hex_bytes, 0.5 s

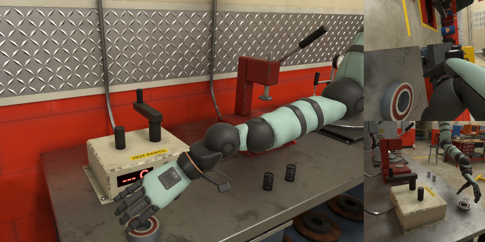R -77 413 528, -50 77 40, -62 0 -78, 96, tips 15 -12 123, 26 106 124, 5 106 126, -16 106 122, -40 102 103. Camera 1367, 0 35 94, 100 -1 0

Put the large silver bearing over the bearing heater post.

8697F49268008008000457FF83580D8027CC8098007C97F97FA7C08008097D8819
